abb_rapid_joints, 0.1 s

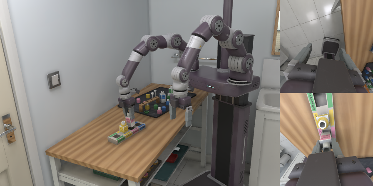R joints 6 53 22 67 4 43 -24, 518 -226 107, -10 6 -99, 24 -97 -8, 36. L joints -2 34 15 94 0 36 2, 482 173 212, 0 0 -100, 0 -100 0, 94. Torso joints 802. Base. Camera 1270 996 742, -53 -78 -32, -81 58 -5
T_ROB_R: MoveAbsJ [6.1,53.2,22.5,67.5,4.4,42.6,-23.8], vmax, fine, tool0;
T_ROB_R: g_MoveTo 35.6;
T_ROB_L: MoveAbsJ [-2.2,34.1,15.2,94.3,-0.1,36.4,2.3], vmax, fine, tool0;
T_ROB_L: g_MoveTo 94.0;
Set_torso [802.1];
Set_base [0.0,0.0,0.0];

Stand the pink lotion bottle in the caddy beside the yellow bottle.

T_ROB_R: MoveAbsJ [6.2,54.3,22.9,67.1,5.0,41.3,-24.1], vmax, fine, tool0;
T_ROB_R: g_MoveTo 30.7;
Set_base [0.0,0.1,0.0];
